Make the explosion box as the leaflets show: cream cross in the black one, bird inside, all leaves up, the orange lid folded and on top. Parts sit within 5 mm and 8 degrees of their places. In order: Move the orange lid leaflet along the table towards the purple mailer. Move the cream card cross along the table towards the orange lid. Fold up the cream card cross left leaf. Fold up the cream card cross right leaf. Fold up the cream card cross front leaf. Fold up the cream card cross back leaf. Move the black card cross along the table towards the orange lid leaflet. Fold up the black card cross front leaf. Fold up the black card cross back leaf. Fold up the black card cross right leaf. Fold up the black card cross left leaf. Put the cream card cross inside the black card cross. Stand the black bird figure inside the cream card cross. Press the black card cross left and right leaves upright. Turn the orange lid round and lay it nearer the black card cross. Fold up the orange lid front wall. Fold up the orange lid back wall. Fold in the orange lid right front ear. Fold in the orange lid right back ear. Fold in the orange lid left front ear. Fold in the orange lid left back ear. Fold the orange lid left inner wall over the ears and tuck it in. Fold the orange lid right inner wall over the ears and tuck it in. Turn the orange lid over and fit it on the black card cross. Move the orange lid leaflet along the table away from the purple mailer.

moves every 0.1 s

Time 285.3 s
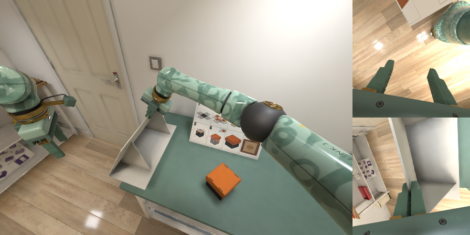C541 R465600360454587516582549470003e545556304 L405592314500600500544500410061e371511256

R500483500e503491502
R500493500
hold
hold
R513499494500496501500
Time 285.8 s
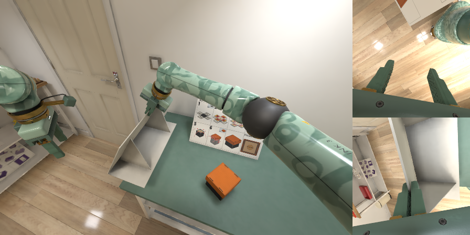C541 R465598361454587517582549471003e545553304 L405592314500600500544500410061e371511256

R527499489500491501500
R542499485501487501500
R549498482501485501500
R553499480500484500500
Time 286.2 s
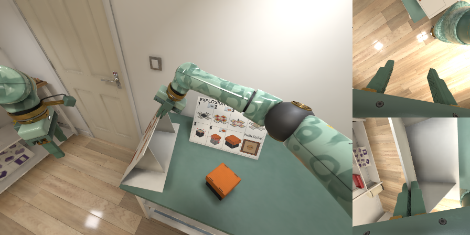C541 R480598355451587509585550485003e563557304 L405592314500600500544500410061e371511255

R552499480500483500500
R553499480500483500500
R553499479500483500500
R553499480500484500500
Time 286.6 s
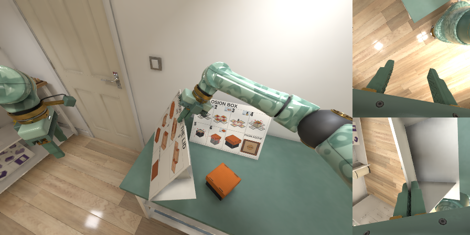C541 R502598347451587496587550507003e582559300 L405592314500600500544500410061e371511256

R554499480500483501500
R554498480501483501500
R554499480501483500500
R554500479500484500500
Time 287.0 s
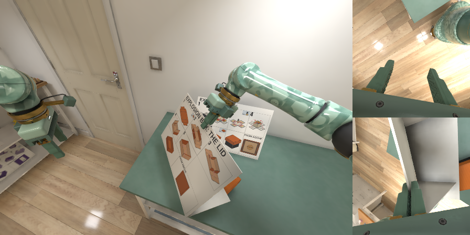C541 R525598339453587484582550528003e597559293 L405592314500600500544500410061e371511256

R554499480500484500500
R554499480500483500500
R554499480500483500500
R554499480500483500500
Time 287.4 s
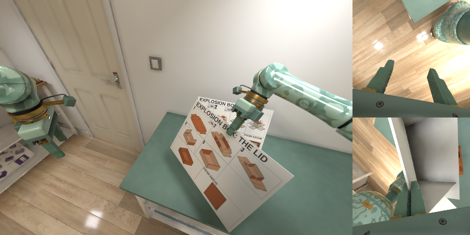C541 R544598331458587474574550545003e608557284 L405592314500600500544500410061e371511256

R554499480500484500500
R554499480500484501500
R555499480501483501500
R555499481501483500500
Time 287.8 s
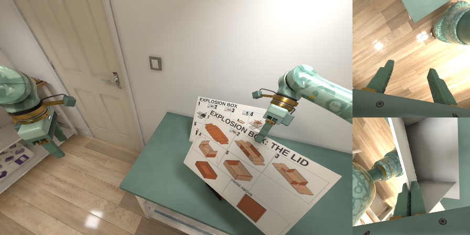C541 R570598322466587464559550564003e617555276 L405592314500600500544500410061e371511256

R555499481500483500500
R555499481500484500500
R556499481500484500500e514486481
R555499480500483500500e513482481
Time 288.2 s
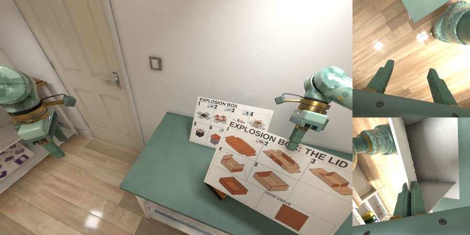C541 R593598315476587457541550576003e623550268 L405592314500600500544500410061e371511256

R555498480500483500500e511482483
R556499481500483500500e509485485
R555501481500484500500e508489486
R552509482500485499500e507495486
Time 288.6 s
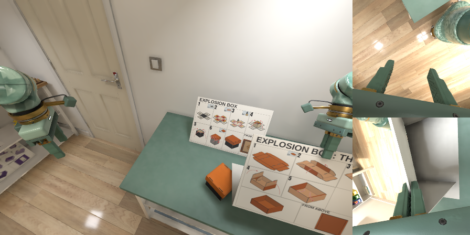C541 R615599307487587452521549584003e627545261 L405593314500600500544500410061e371511256

R545520484499486499500
R529535490499491500500
R513547495
R504551498499499500500
